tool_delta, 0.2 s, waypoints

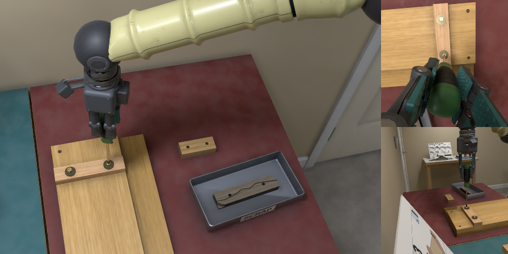R -106 875 605, -1 100 1, 10 0 99, 27. Base. Camera 1099, 7 82 57, 100 -8 0

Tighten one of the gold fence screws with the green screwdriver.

R500500506500500591491 B500500500
